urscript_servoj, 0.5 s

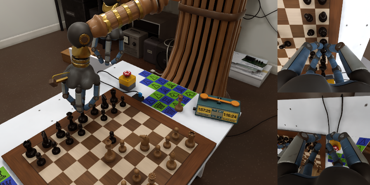R joints 1 -5 -8 111 1 -91 -128, 561 -170 142, 25 6 -97, -69 71 -13, 31, tips 0 -26 179, 25 0 179, 0 25 179, -25 0 179. L joints -23 47 8 29 -6 -67 154, 821 -43 96, 14 -5 -99, 70 -70 14, 12, tips 0 15 179, 16 0 179, 0 -17 179, -16 0 178. Torso joints 392. Camera 1173 556 653, -61 -52 -60, -65 76 0
servoj([0.0258, -0.0882, -0.1466, 1.9450, 0.0192, -1.5946, -2.2362]) # right
rq_move(214) # right
set_thumb([0.000, -0.026, 0.179]) # right
set_index([0.025, 0.000, 0.179]) # right
set_middle([0.000, 0.025, 0.179]) # right
set_ring([-0.025, 0.000, 0.179]) # right
servoj([-0.4066, 0.8289, 0.1438, 0.5025, -0.1059, -1.1741, 2.6887]) # left
rq_move(239) # left
set_thumb([0.000, 0.015, 0.179]) # left
set_index([0.016, 0.000, 0.179]) # left
set_middle([0.000, -0.017, 0.179]) # left
set_ring([-0.016, 0.000, 0.178]) # left
set_torso([0.392])

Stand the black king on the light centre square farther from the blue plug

servoj([0.0289, -0.0696, -0.1450, 1.9261, 0.0471, -1.6123, -2.2316]) # right
set_index([0.026, 0.000, 0.179]) # right
set_middle([0.000, 0.026, 0.179]) # right
set_ring([-0.026, 0.000, 0.179]) # right
servoj([-0.4214, 0.7437, 0.1534, 0.7858, -0.0967, -1.3691, 2.6663]) # left
rq_move(255) # left
set_thumb([0.000, 0.011, 0.177]) # left
set_index([0.012, 0.000, 0.177]) # left
set_middle([0.000, -0.012, 0.177]) # left
set_ring([-0.012, 0.000, 0.177]) # left
